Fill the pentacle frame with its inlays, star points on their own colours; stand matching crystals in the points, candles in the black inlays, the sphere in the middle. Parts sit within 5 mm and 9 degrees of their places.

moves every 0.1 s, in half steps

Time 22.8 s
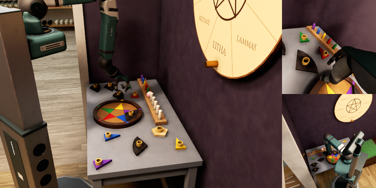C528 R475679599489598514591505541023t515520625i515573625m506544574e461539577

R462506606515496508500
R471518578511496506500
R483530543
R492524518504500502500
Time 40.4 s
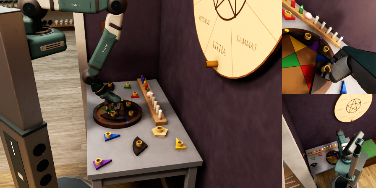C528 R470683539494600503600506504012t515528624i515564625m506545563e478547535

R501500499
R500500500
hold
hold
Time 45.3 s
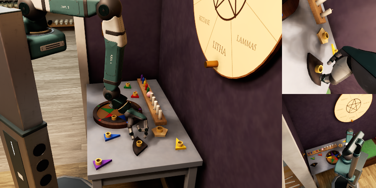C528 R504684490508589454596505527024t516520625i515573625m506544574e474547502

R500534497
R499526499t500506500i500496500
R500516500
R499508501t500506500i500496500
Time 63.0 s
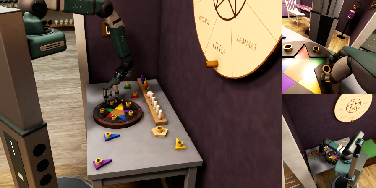C528 R463688577511592463403502477019t516523624i515569626m506544565e457559583

Rt500499500i500503500m500500506
Rm500500506
R500496500t500498500i500502500m500500506
R501478499m500499504
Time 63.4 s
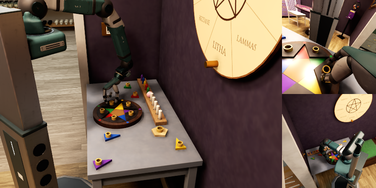C528 R463687577511592463403502477022t515521624i515572626m506544572e457559583

R509462492500504500500m500500502
R531460469500514500500m500500501
R557468444500526500500
R578482425500534500500
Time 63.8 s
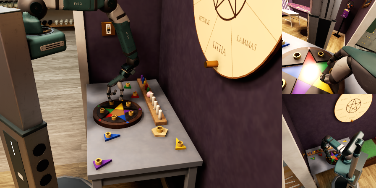C528 R472679568506593463400503491023t515520624i515573626m506543574e463551576

R587494417500536500500
R588500416499538499500
R584500420496538493500
R574500429494544479500
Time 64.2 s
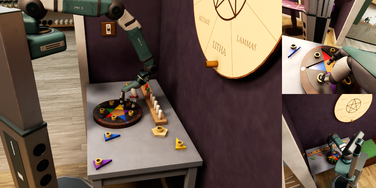C528 R490679549498592461402506520023t515520624i515573626m506543574e474556555

R563502439489548464500
R557500447487552460500
R553500451487552460500
R553500454487552460500
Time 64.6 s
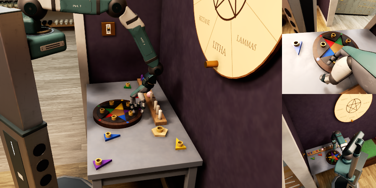C528 R503679536507587452423536553023t515520624i515573626m506543574e477550542

R550502454490554460500
R550502454492554459500
R549500455493554460500
R547500454496554460500
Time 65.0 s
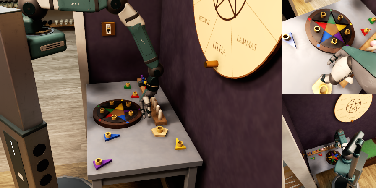C528 R514679526510581443465557574023t515520624i515573626m506543574e478545534

R549500455499554460500
R547500454500554462500
R547500454502554460500
R549500452504554461500
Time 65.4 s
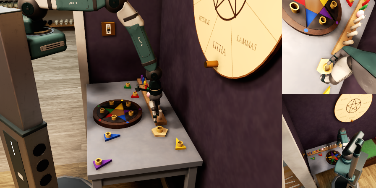C528 R525679516509579440515559579023t515520624i515573626m506543574e478542526

R550498451506552459500
R550500451509552459500
R550500448512552459500
R553500446513550458500
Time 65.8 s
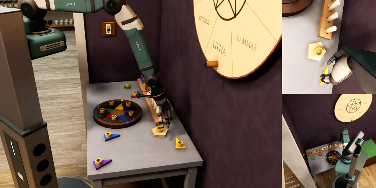C528 R536679504509581443561541568023t515520624i515573626m506543574e478544519

R556500443514548457500
R559502440516546458500
R558506439516542461500
R541518456513530469500
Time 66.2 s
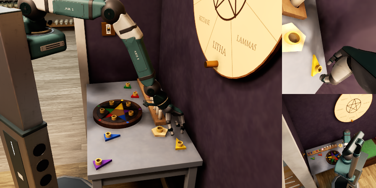C528 R549680492515585449588512546023t515520624i515573626m506543574e477551511

R522530474508518479500
R507524490503508489500
R501510499
hold
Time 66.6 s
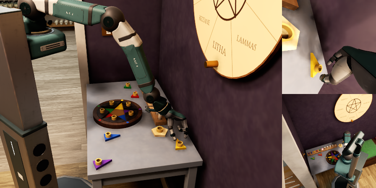C528 R551684490518585450591505541023t515520624i515573626m506543574e476558510

hold
R500518500
R500536500499498501500
R500536500
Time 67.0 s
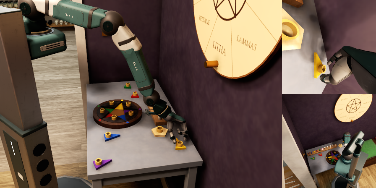C528 R551689490518585450591505542023t515520624i515573626m506543574e476562510

R500526500t500505500i500494500
R500514500
R499508501t500505500i500494500
Rt500504500i500493500
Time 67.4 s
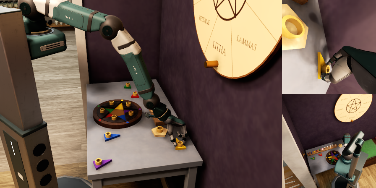C528 R551692490518585450591505542015t516525624i515568626m506543574e475566510

Rt500504500i500494500
Rt500504500
Rt500503499i500495498
Rt500506498i501491497m500500498
